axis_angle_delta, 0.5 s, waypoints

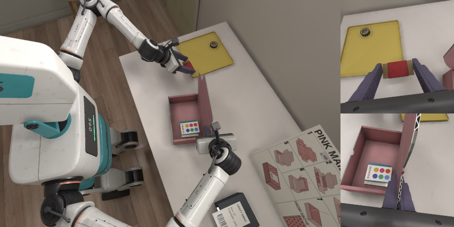R 567 -60 108, 6 61 -79, 99 -10 0, 2. L 570 267 109, 66 13 -74, 20 -98 0, 72. Base. Camera 401 -265 863, 4 38 -93, 98 -20 -4

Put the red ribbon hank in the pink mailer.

right position: 0.0 0.0 0.0; gripper: 0.0
left position: -3.6 -13.8 -0.1; rotation: 0.00 0.09 -1.00 9.1; gripper: 6.9
base: 0.0 0.0 0.0
